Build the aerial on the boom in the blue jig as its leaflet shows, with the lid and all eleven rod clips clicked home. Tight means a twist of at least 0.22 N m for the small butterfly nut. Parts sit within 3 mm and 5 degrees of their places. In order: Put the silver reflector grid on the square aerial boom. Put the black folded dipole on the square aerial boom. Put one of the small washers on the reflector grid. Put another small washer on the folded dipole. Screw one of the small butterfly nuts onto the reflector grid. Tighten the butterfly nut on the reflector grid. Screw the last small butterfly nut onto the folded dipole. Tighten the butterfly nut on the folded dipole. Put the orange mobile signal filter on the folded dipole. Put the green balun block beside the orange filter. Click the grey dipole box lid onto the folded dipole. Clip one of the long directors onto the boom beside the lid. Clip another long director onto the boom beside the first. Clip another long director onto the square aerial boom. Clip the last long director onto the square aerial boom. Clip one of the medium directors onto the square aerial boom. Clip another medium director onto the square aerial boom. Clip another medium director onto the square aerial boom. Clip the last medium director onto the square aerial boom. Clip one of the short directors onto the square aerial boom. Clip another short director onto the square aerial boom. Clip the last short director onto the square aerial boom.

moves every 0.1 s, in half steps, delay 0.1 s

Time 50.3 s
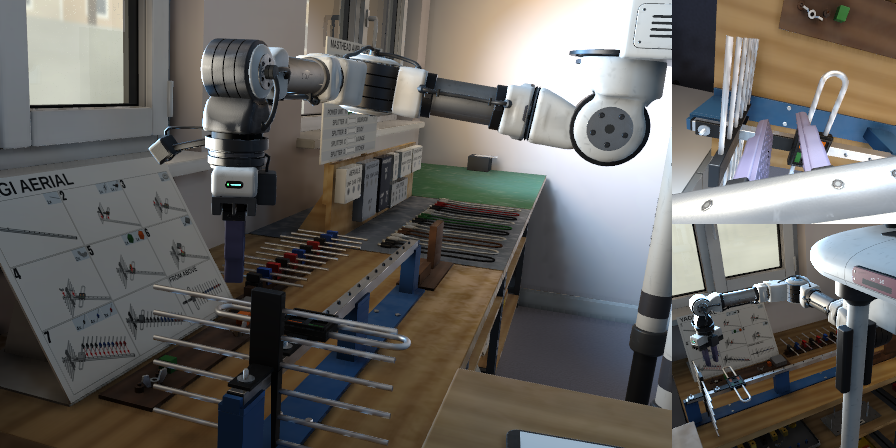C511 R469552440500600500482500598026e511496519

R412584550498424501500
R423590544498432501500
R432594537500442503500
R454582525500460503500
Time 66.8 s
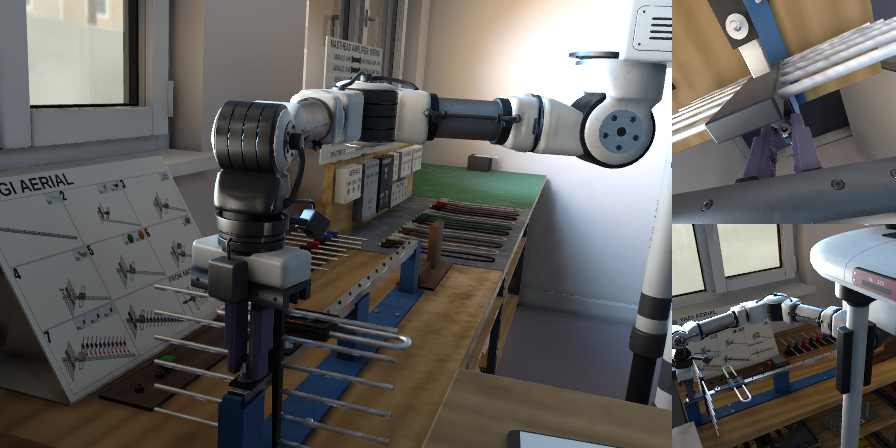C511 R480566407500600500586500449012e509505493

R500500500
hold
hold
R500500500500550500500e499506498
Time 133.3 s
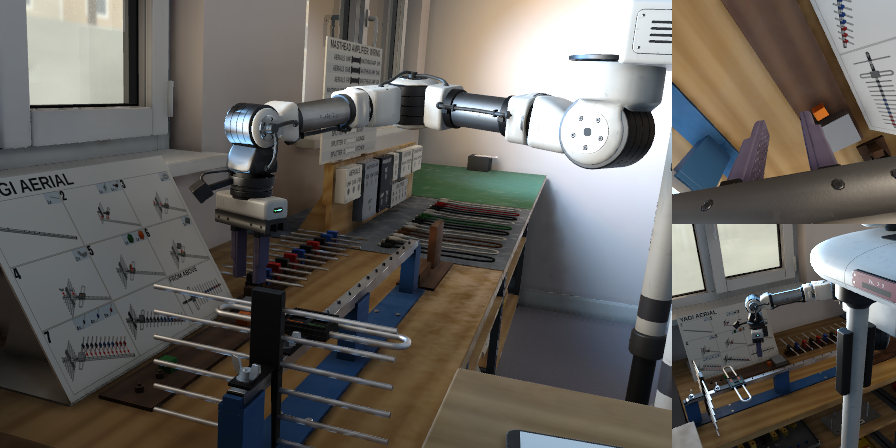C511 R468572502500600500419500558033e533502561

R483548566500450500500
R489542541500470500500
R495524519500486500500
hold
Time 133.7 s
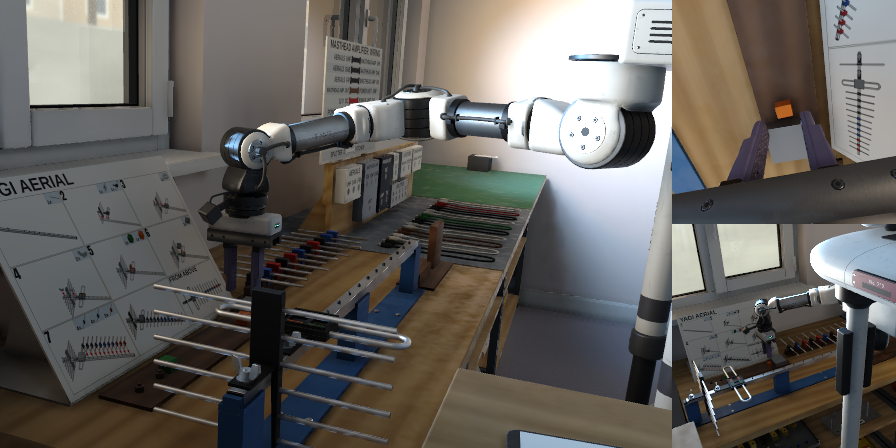C511 R465581515500600500405500530033e537507565

R499500498
hold
R500504500
R502524499
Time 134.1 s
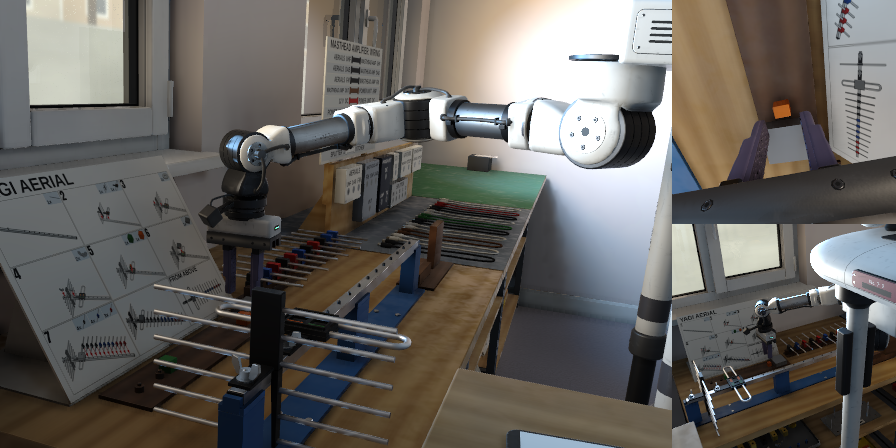C511 R465582515500600500404500530033e537508565

R503544498e503532500
R503552498e502536499
R502544499e502524499
R500524500501500502500
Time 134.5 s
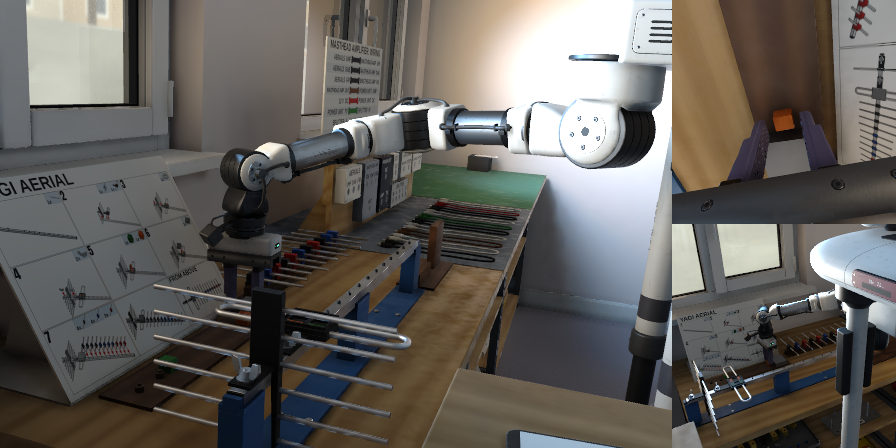C511 R465590514500600500405500530033e537513565

hold
hold
R500500500
R500500500500500500467
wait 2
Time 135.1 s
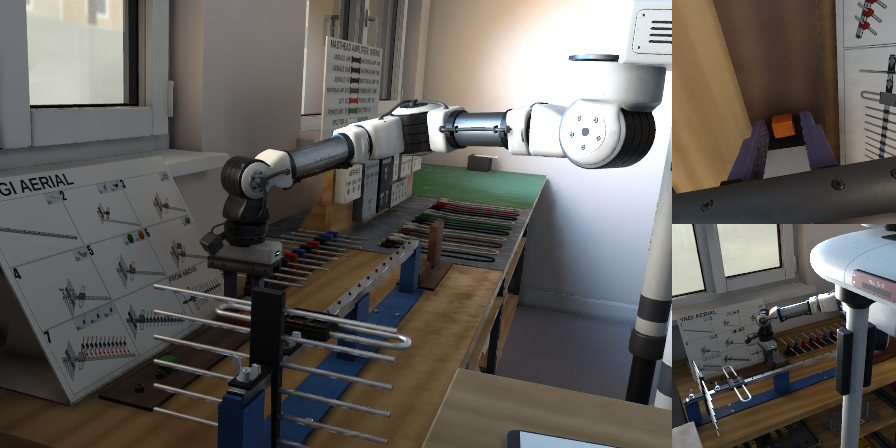C511 R465592514500600500405500530033e537514565

hold
hold
hold
hold
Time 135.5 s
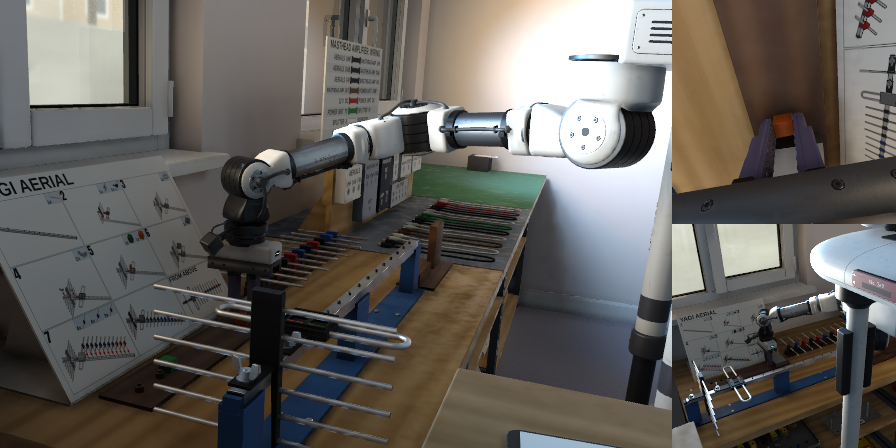C511 R465592514500600500405500530019e537514565

hold
R500494500
R500486497
R504470492
R508456481
R516440458
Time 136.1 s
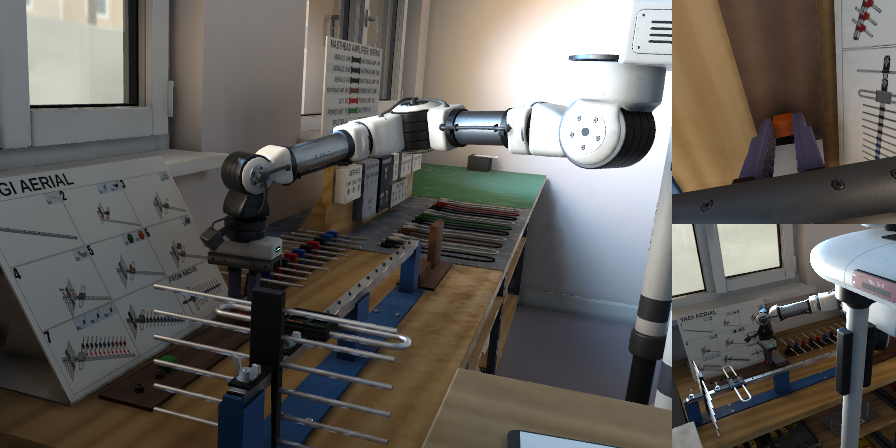C511 R465589514500600500404500530019e537512565

R524434433500502500500
R531432416
R535436408499502498500
R536442402499502498500
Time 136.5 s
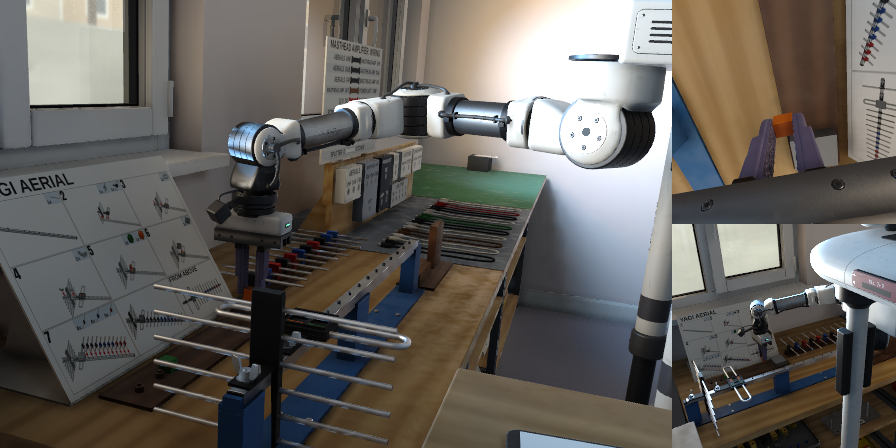C511 R470576501499600500405499531019e535505563

R536448399
R539452397500502500500
R538454395500502500500
R540460394
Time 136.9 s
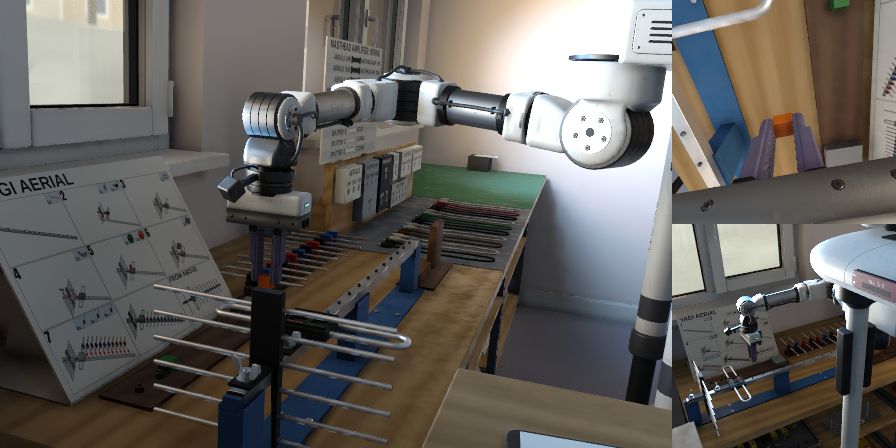C511 R478564480499600500405499532019e528499555

R540466394499502498500
R538474398
R535484408500502500500
R526500429500502500500
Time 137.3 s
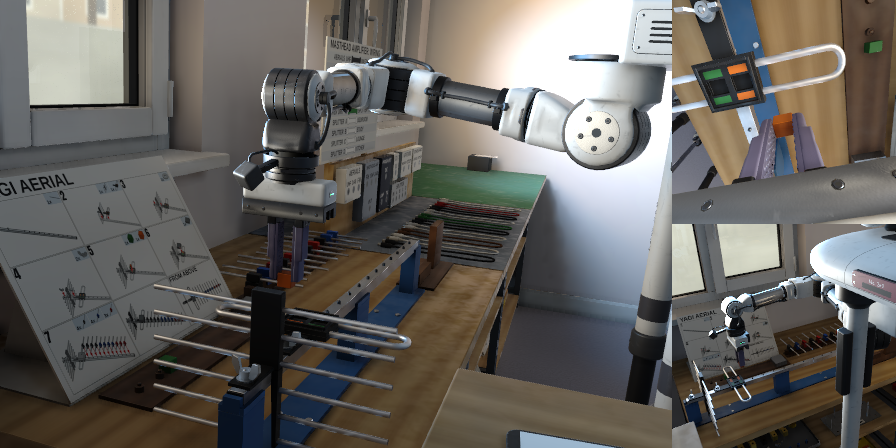C511 R486557458500600500406500533019e520495542

R516512455
R507512480
hold
hold
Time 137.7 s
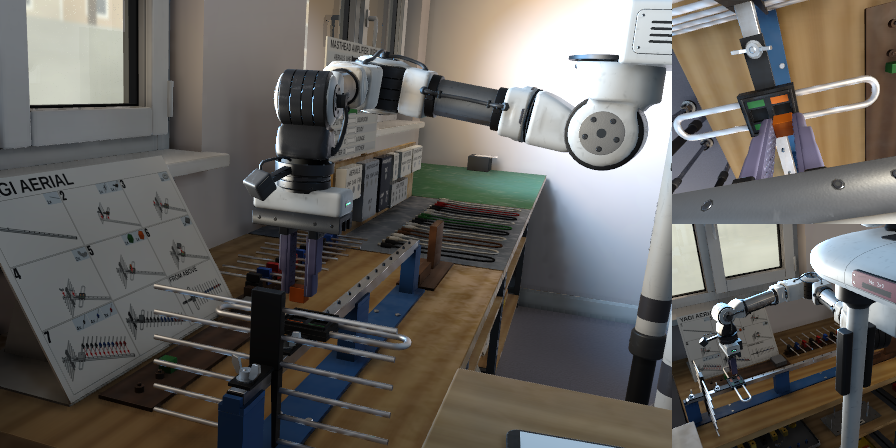C511 R490558448500600500406500534019e516495534

hold
R500514500
R500526497
R500526497
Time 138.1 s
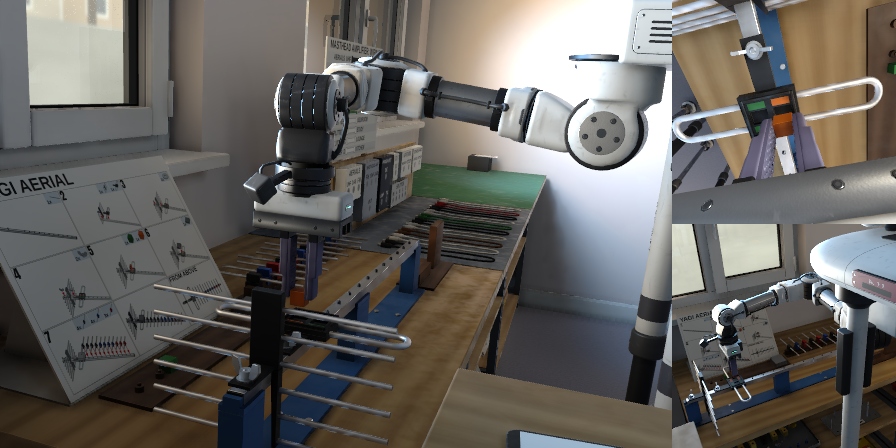C511 R490560448500600500406500534019e516495534

R499518498
R500514500
R500512500
hold
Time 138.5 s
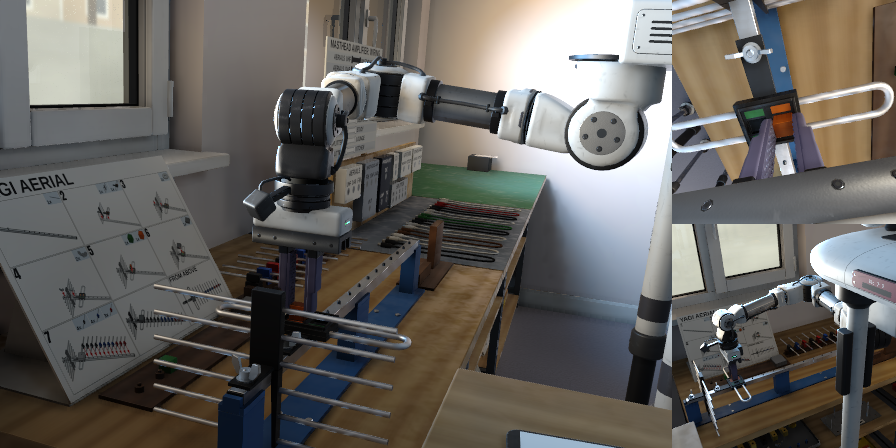C511 R490564447500600500406500534019e516498533

R500502500
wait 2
R500500500500500500510
R500500500500500500508
hold
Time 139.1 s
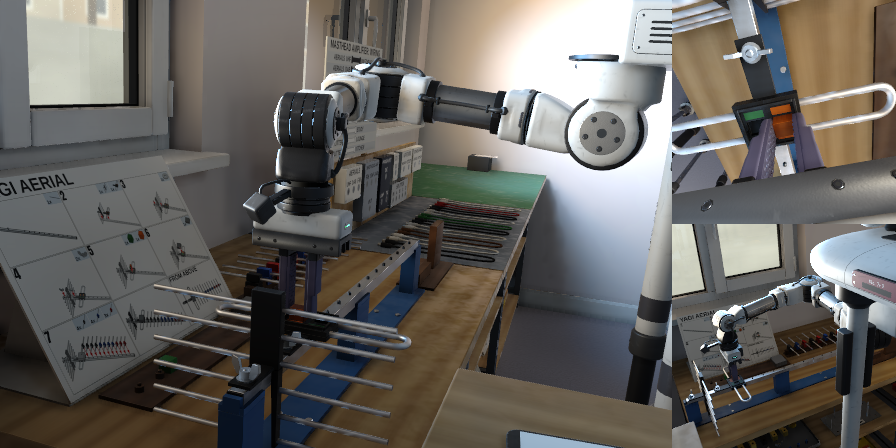C511 R490564447500600500406500534019e516498533

hold
hold
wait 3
R500486500
R498472501500502500500
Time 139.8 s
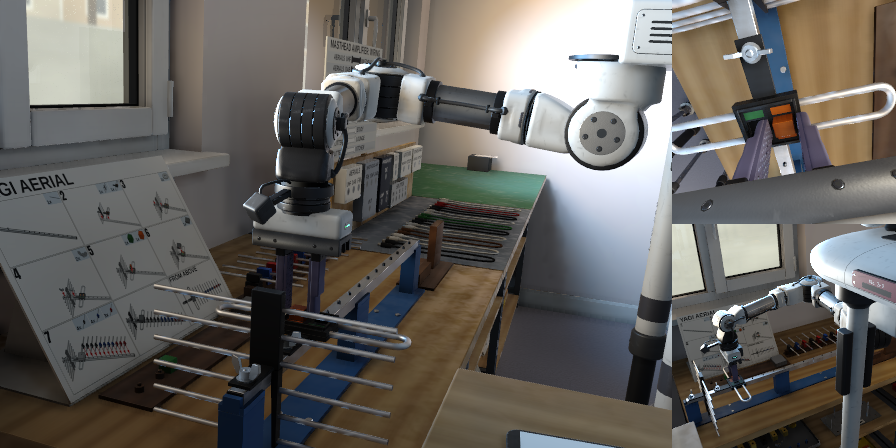C511 R490564447500600500406500534027e516498533

R489462506500512500500
R473460511500526500503e504488505
R450466521500550500500
R434478528500568500500
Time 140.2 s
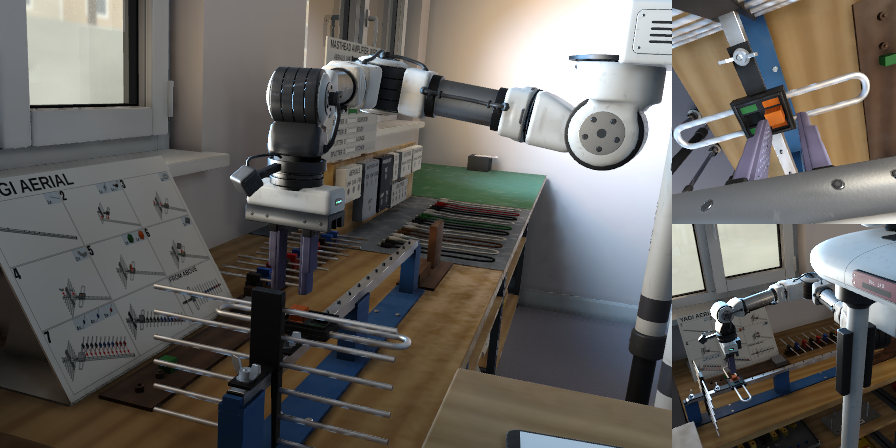C511 R487556449500600500411500546027e516495534

R422494533500580500500
R416506535502584499500
R414518536503586500500
R415528537501588502500
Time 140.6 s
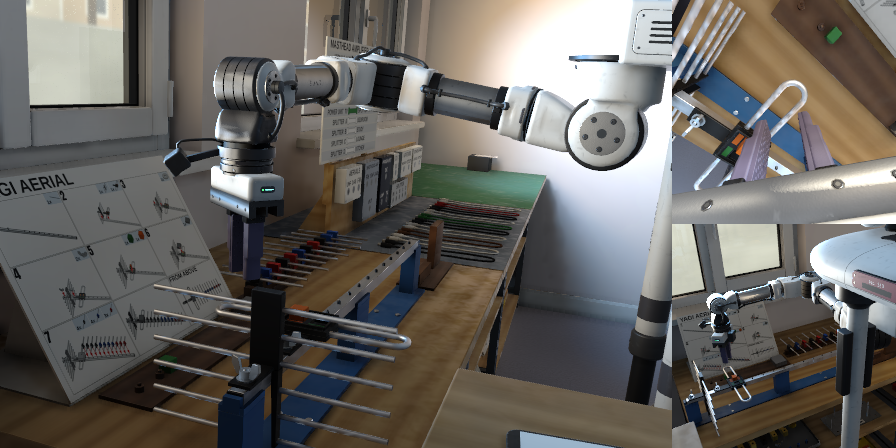C511 R470556456501600500451500587030e516494533

R417542536500588503500
R417556536501584502500
R426576532501574502500
R438588525501562502500
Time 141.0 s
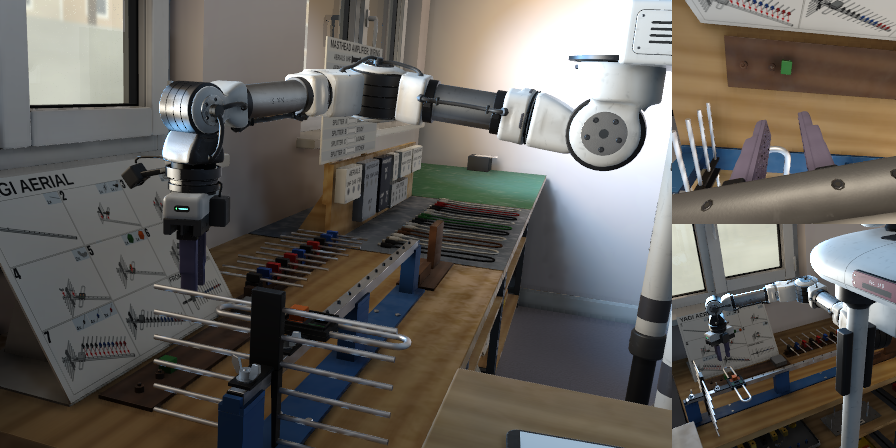C511 R453565463501600500511500599030e514498529

R462582516501540502500
R482564506501518502500
R494536502
R500514500498500501500
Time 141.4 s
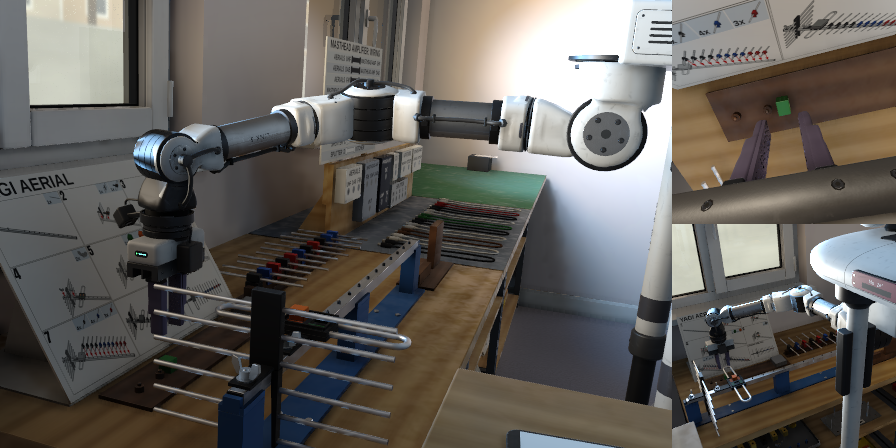C511 R446580466501600500536499593030e512506525

hold
hold
R499522498
R500546500500502500500
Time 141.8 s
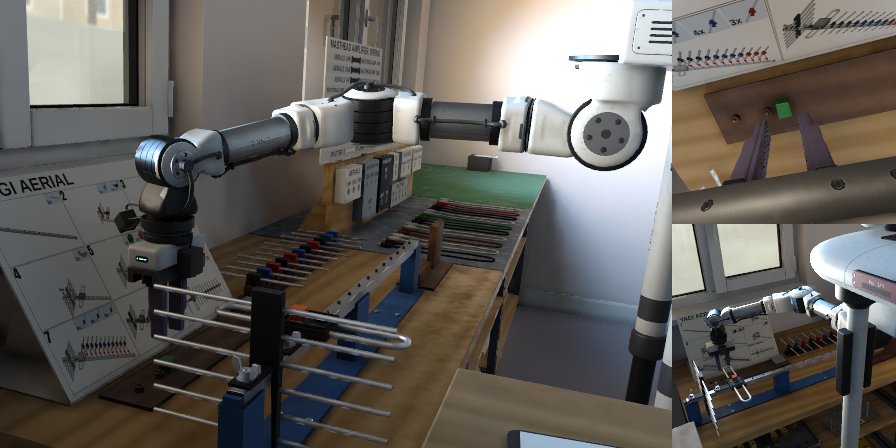C511 R446581466500600500536500593030e512507525

R500554500
R500542500
R500524500
hold
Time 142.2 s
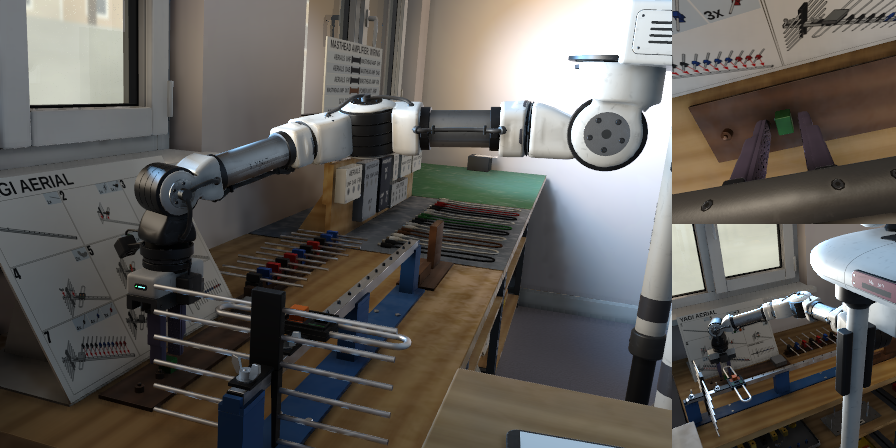C511 R446591466500600500536500593030e512512524

hold
hold
R500500500500500500470
hold
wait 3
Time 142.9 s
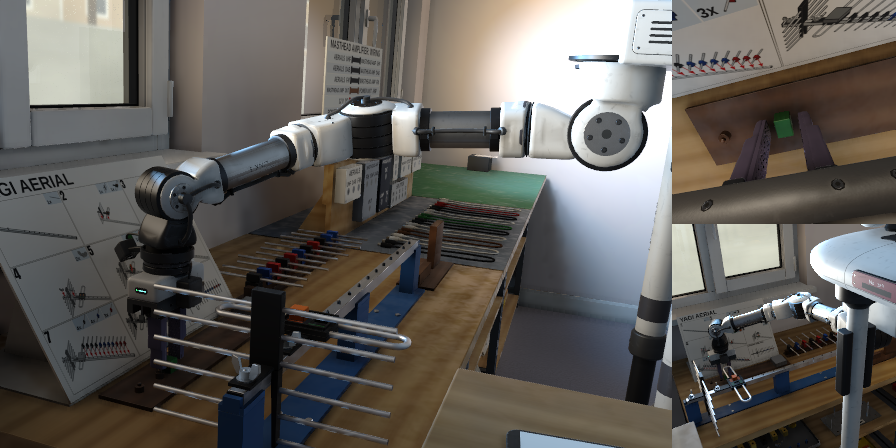C511 R446592466500600500536500593025e512513524

hold
hold
hold
R500494500
R500484500
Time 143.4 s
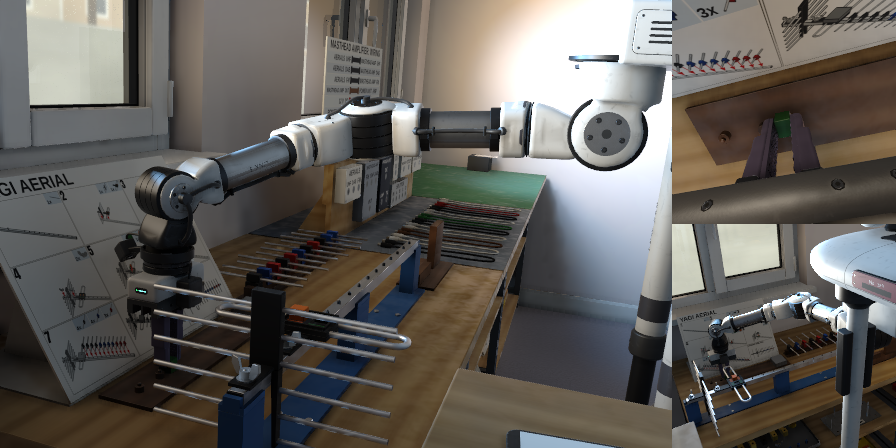C511 R446591466500600500536500593015e512513524

R502462499
R506440498
R517412492
R529392488
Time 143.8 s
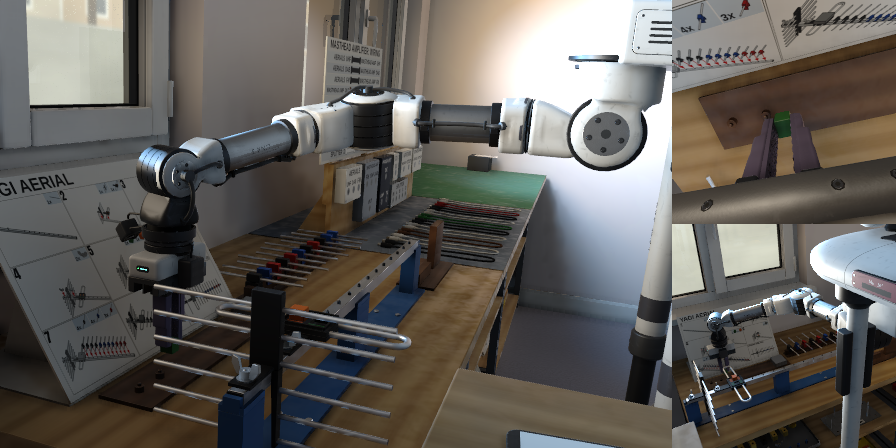C511 R446582466500600500537500593015e512509525

R550388479
R568396470502498499500
R588414463e515452523
R603434456
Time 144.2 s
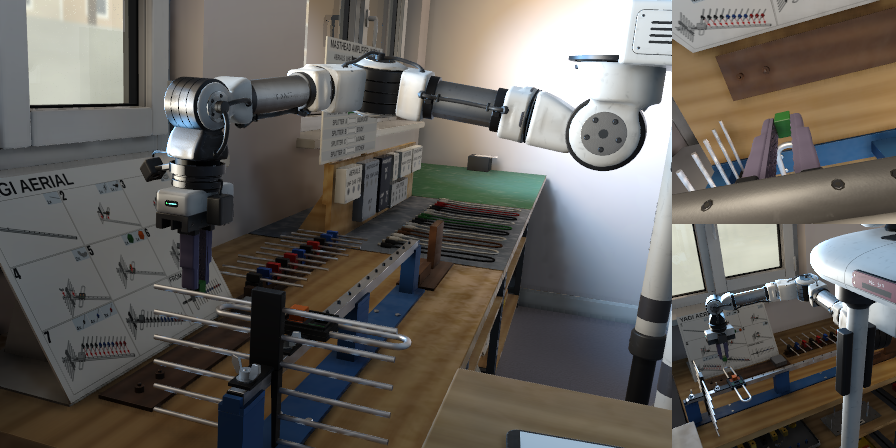C511 R458560461499600500536500593015e515496530

R613458453
R618476450
R619498451
R610514453500498497500
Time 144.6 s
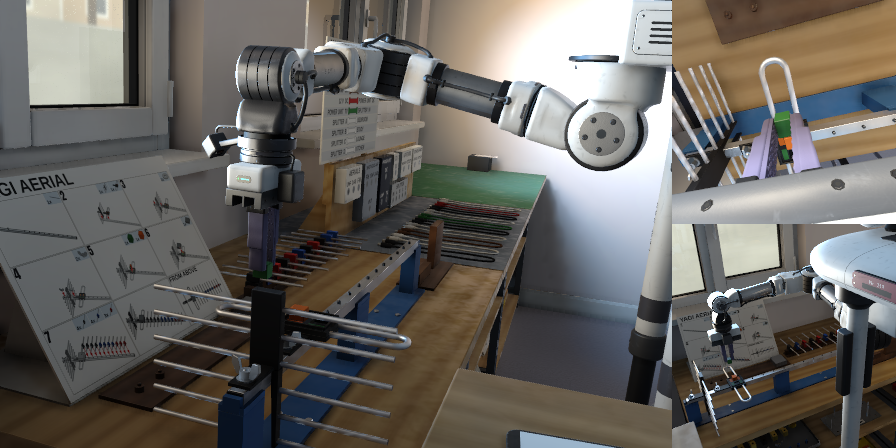C511 R481552451499600500536500593015e518488534

R584528465
R555536476
R526526488
R509510495
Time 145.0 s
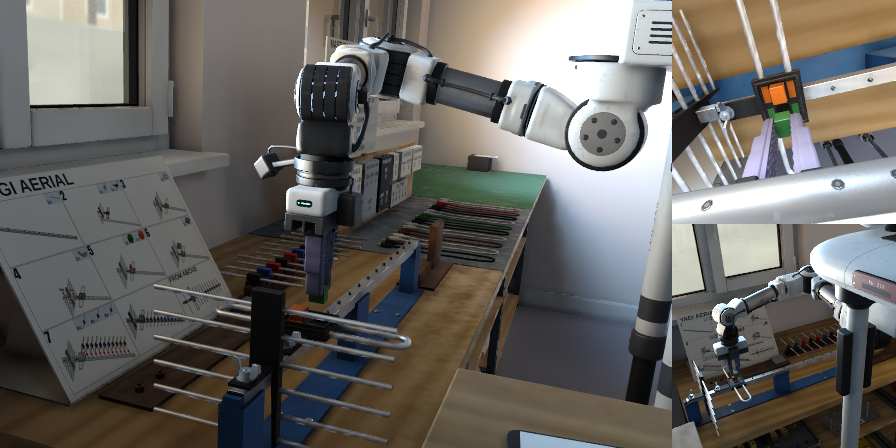C511 R497557445500600501535499594015e517488532

hold
hold
R498514501
R498526501
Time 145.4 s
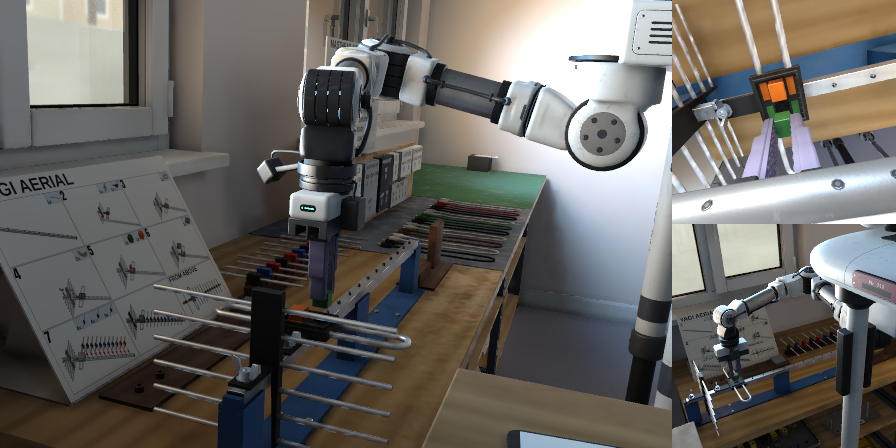C511 R497558445500600500535500594015e517489532

R500526500
R499518498
R500514500
R500514500
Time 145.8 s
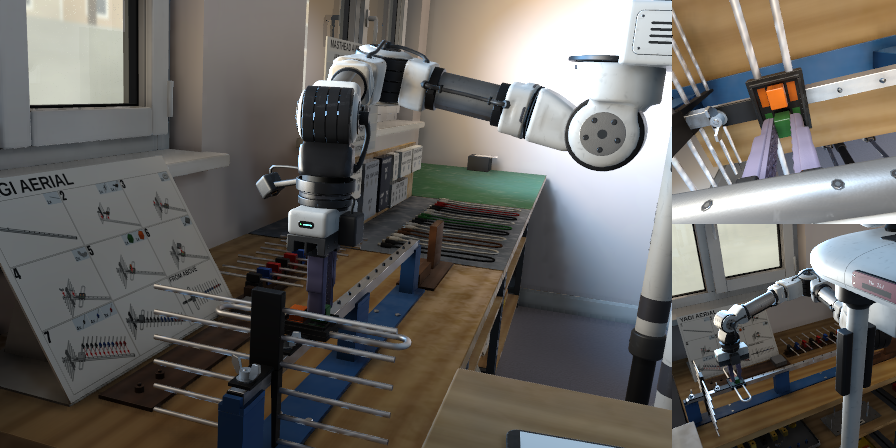C511 R497563445500600501535499594015e516491532

hold
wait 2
R500500500500500500510
R500500500500500500508
hold
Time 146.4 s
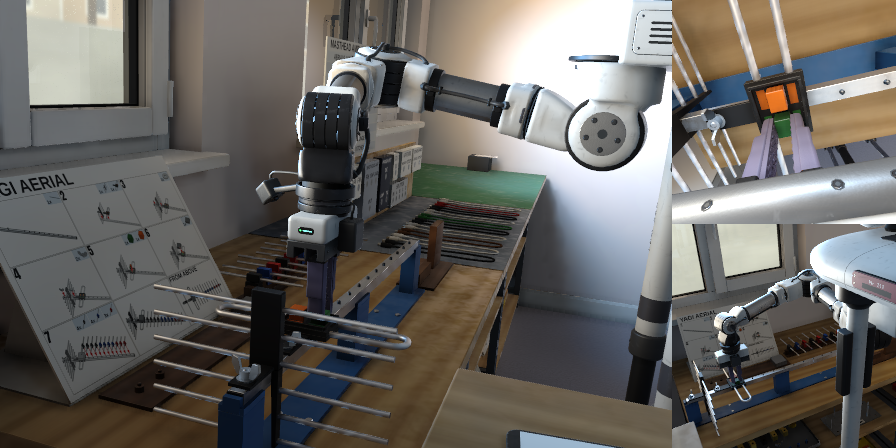C511 R497564445500600500535499594015e516492532

hold
hold
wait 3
R500486500
R498472501
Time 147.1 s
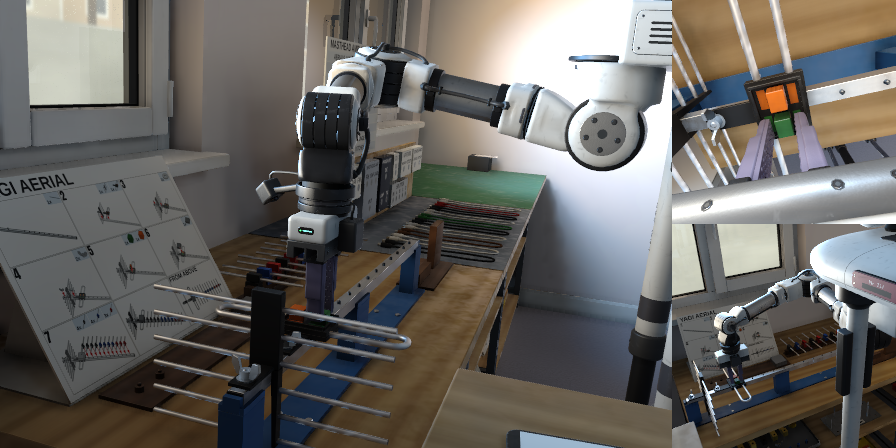C511 R497564445500600500535499594023e516492532

R494462515
R488462534500500500540
R476470567500500500540
R466486597500500500540e539504576
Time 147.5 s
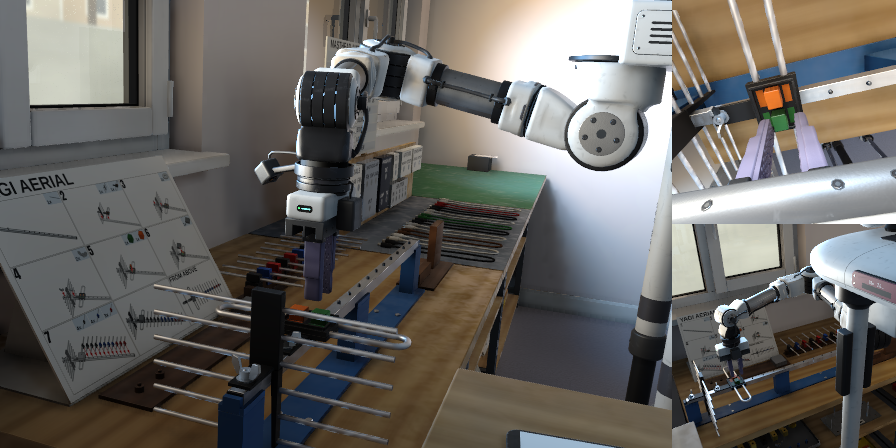C511 R496557448500600500535500594023e518488535

R461504616500500500540
R458516623499500498540
R457526624500500500526
R457530624
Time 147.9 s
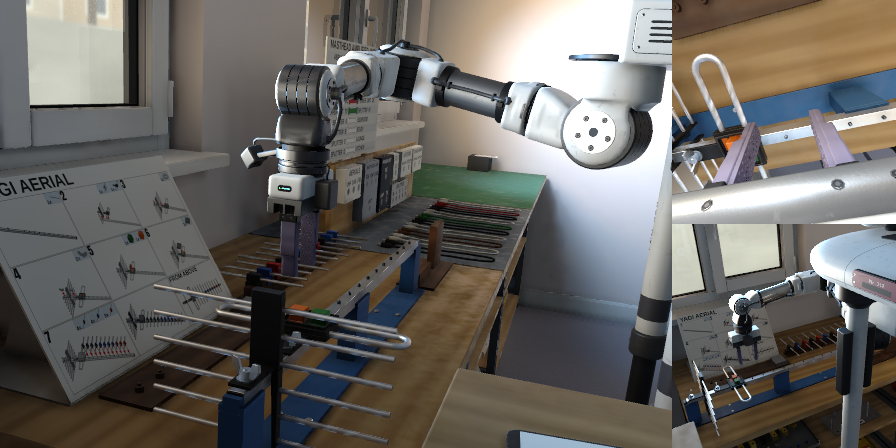C511 R488557471500600500535500594059e527490551

R457536621
R457540621500500500500
R459544617
R461548616
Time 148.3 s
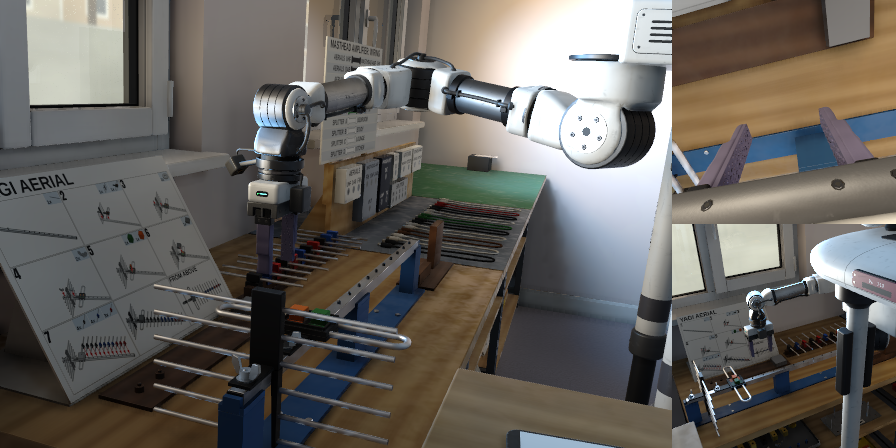C511 R478564496500600500535500594070e537494564

R461554610
R466558600
R473554574
R484548548
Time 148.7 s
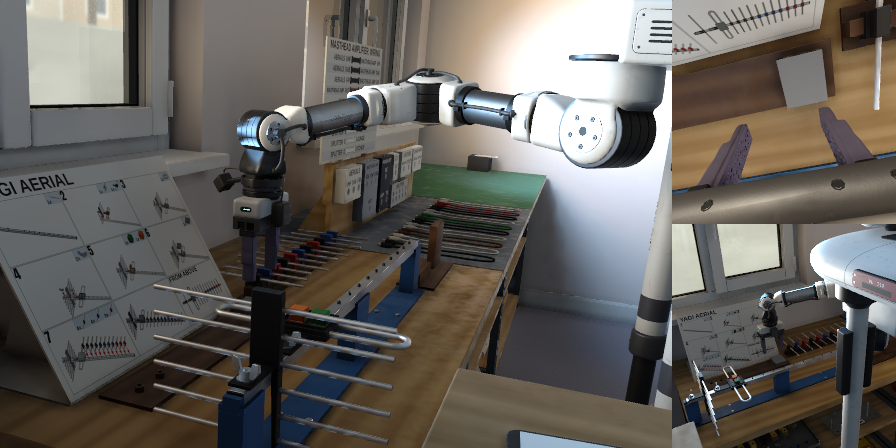C511 R470575519501600500534500594070e543501570

R493528523
R498510507
hold
hold
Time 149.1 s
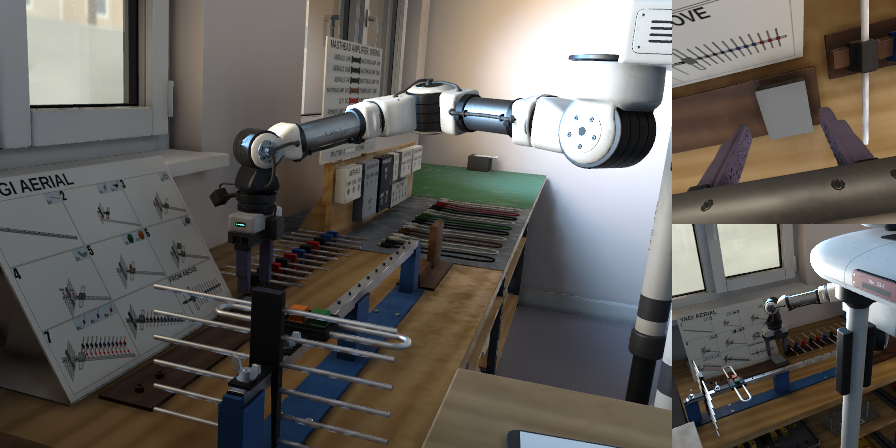C511 R468582526500600500535500594070e544504571

hold
R501516502500498500500
R504534502
R504546502
